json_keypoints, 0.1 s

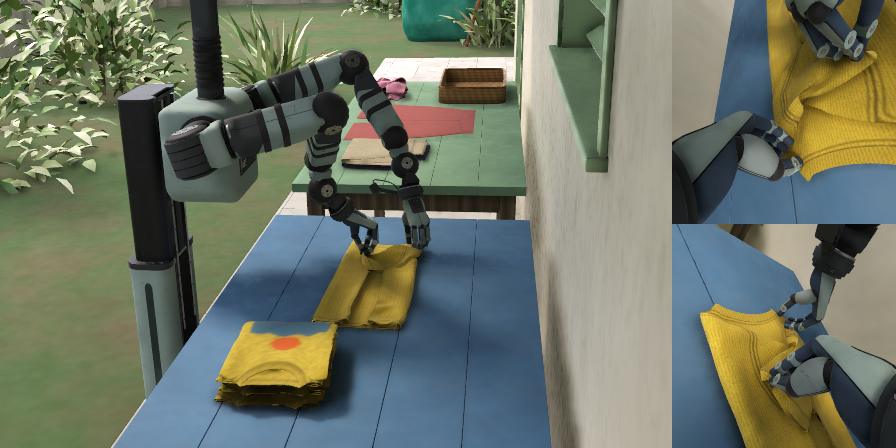R 392 80 831, 3 1 -100, 93 36 4, 0, tips 11 32 105, 18 40 105, 2 40 106, -11 38 102. L 500 164 817, -9 17 -98, -50 85 20, 17, tips 13 -24 104, 18 -54 105, 4 -54 105, -10 -55 102. Base. Camera 688 -1947 1640, -17 93 -34, 99 16 -4
{"right": {"points": [388.0, 78.1, 950.9, 382.8, 76.3, 830.6, 401.5, 83.5, 831.3], "thumb": [11.5, 32.5, 104.6], "index": [17.9, 40.5, 105.0], "middle": [2.5, 40.1, 105.5], "ring": [-10.7, 37.8, 102.3]}, "left": {"points": [511.1, 142.6, 934.9, 490.5, 179.4, 821.0, 509.0, 147.7, 813.6], "thumb": [12.7, -24.0, 104.3], "index": [17.6, -54.0, 105.0], "middle": [3.5, -54.1, 105.4], "ring": [-10.5, -55.0, 102.3]}, "base": [0.0, 0.0, 0.000]}

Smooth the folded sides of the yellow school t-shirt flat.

{"right": {"points": [381.8, 79.8, 952.2, 373.8, 76.2, 832.1, 392.3, 83.9, 832.4], "thumb": [17.3, 65.2, 86.5], "index": [15.2, 22.0, 95.3], "middle": [4.7, 29.4, 99.1], "ring": [-10.7, 38.4, 102.3]}, "left": {"points": [510.7, 142.8, 933.5, 489.6, 180.1, 819.8, 508.6, 147.8, 812.1], "thumb": [12.8, -23.9, 104.3], "index": [17.7, -54.9, 105.7], "middle": [3.6, -54.9, 105.1]}}
